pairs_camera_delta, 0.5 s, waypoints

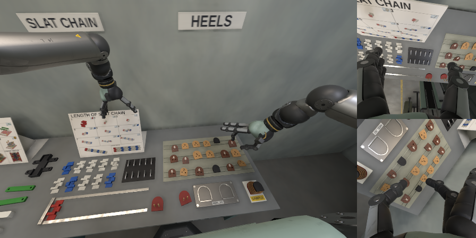R 280 110 555, -45 57 69, -71 -70 11, 37, tips 0 -28 145, 23 101 130, 0 27 146, -23 101 130. L -302 -38 611, 0 72 69, 99 -10 10, 126, tips 0 76 145, 23 -74 147, 0 -74 147, -23 -74 147. Base. Camera 1544, 0 -72 -69

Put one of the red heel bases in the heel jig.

R: position x=-179 y=+80 z=+17 rotation rx=-5.9 ry=-15.2 rz=+2.2 grip=+1 thumb thumb_x=+0 thumb_y=+0 thumb_z=+0 index index_x=+0 index_y=+2 index_z=-2 middle middle_x=+0 middle_y=+0 middle_z=+0 ring ring_x=+0 ring_y=+2 ring_z=-2 | L: position x=+0 y=+0 z=+1 rotation rx=+0.0 ry=+0.0 rz=+0.0 | base forward=+0 left=+0 turn_left=+0.0
